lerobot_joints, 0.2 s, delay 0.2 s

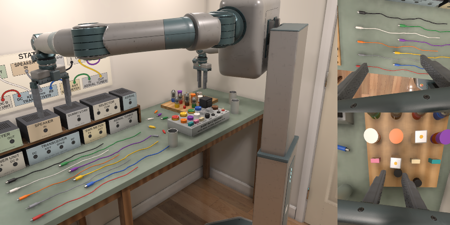R joints 28 61 -33 75 66 -82 -68, 535 -620 934, 0 1 -100, 94 -34 -1, 39. L joints 91 58 -97 79 -88 84 -160, 653 500 1143, 0 0 -100, 0 -100 0, 128. Torso joints 924. Base. Camera -340 1255 1577, 49 -79 -37, -86 -51 -3
{"right_j1.pos": 27.8, "right_j2.pos": 60.7, "right_j3.pos": -32.7, "right_j4.pos": 75.4, "right_j5.pos": 66.0, "right_j6.pos": -82.4, "right_j7.pos": -68.2, "right_grip.pos": 30, "left_j1.pos": 91.1, "left_j2.pos": 58.2, "left_j3.pos": -97.4, "left_j4.pos": 78.7, "left_j5.pos": -88.3, "left_j6.pos": 83.6, "left_j7.pos": -159.6, "left_grip.pos": 100, "t1.pos": 923.7, "forward.pos": 0.0, "left.pos": 0.0, "turn_left.pos": 0.0}

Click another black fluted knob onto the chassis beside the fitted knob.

{"right_j1.pos": 29.2, "right_j2.pos": 56.6, "right_j3.pos": -34.0, "right_j4.pos": 65.7, "right_j5.pos": 63.5, "right_j6.pos": -78.2, "right_j7.pos": -74.3, "right_grip.pos": 30, "left_j1.pos": 91.1, "left_j2.pos": 58.3, "left_j3.pos": -97.4, "left_j4.pos": 78.8, "left_j5.pos": -88.2, "left_j6.pos": 83.6, "left_j7.pos": -159.5, "left_grip.pos": 100, "t1.pos": 923.8, "forward.pos": 0.0, "left.pos": 0.0, "turn_left.pos": 0.0}
